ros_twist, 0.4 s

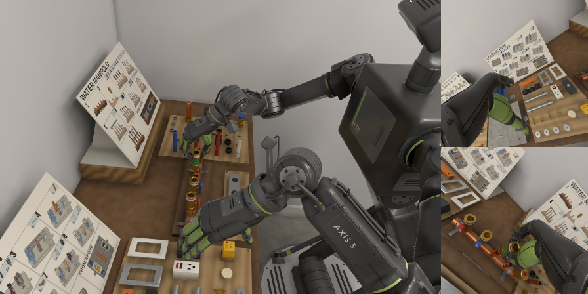R 548 -114 962, 0 -1 -100, 100 7 0, 20, tips 15 28 124, 23 62 125, 6 64 125, -10 43 56, -22 42 51. L 519 300 1112, 0 0 -100, -100 0 0, 96, tips 15 12 123, 21 -106 124, 4 -106 125, -13 -107 122, -28 -104 102. Base. Camera 584 650 1635, -11 -76 -64, -99 8 8

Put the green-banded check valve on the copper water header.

right_twist: {linear: {x: -0.004, y: 0.011, z: -0.038}, angular: {x: 0.01, y: 0.00, z: -0.02}}
right_gripper: {position: 0.005}
right_thumb: {thumb_x: 0.000, thumb_y: 0.000, thumb_z: 0.000}
right_index: {index_x: 0.000, index_y: 0.000, index_z: 0.000}
right_middle: {middle_x: 0.000, middle_y: 0.000, middle_z: 0.000}
right_ring: {ring_x: 0.000, ring_y: 0.000, ring_z: 0.000}
right_little: {little_x: 0.000, little_y: 0.000, little_z: 0.000}
left_twist: {linear: {x: 0.000, y: 0.000, z: 0.000}, angular: {x: 0.00, y: 0.00, z: 0.00}}
left_gripper: {position: 0.096}
left_thumb: {thumb_x: 0.000, thumb_y: 0.000, thumb_z: 0.000}
left_index: {index_x: 0.000, index_y: 0.000, index_z: 0.000}
left_middle: {middle_x: 0.000, middle_y: 0.000, middle_z: 0.000}
left_ring: {ring_x: 0.000, ring_y: 0.000, ring_z: 0.000}
left_little: {little_x: 0.000, little_y: 0.000, little_z: 0.000}
cmd_vel: {linear: {x: 0.000, y: 0.000}, angular: {z: 0.000}}
